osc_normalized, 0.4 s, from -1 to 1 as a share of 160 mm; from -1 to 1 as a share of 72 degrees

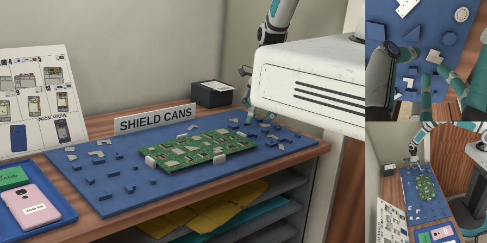R 541 -398 53, 0 1 -100, -83 -56 0, 38, tips 0 -27 146, 113 -37 129, 16 22 147, -16 22 146, -113 -37 129. Base. Camera -129 623 474, 66 -66 -36, -69 -72 5

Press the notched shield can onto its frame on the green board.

[-0.014, -0.087, -0.086, -0.003, 0.002, -0.114, 0.52, 0.000, 0.000, 0.000, 0.000, 0.000, 0.000, 0.000, 0.000, 0.000, 0.000, 0.000, 0.000, 0.000, 0.000, 0.000, 0.000, 0.000, 0.000]
